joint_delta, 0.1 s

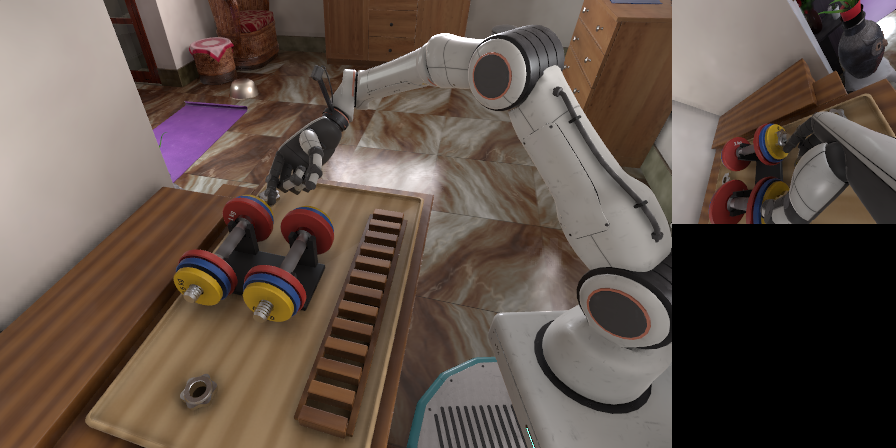R joints 57 43 73 23 102 -43, 573 -339 123, 13 95 -30, 81 -27 -53, 62, tips 21 8 176, 22 121 178, 8 62 105, -14 57 94, -31 55 85. Torso joints 362. Base. Camera 463 332 596, 2 -76 -65, -100 1 -4

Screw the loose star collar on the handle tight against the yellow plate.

R509481542564466420501t500500500i499504500m500500500r500500500l500500500 B500500500
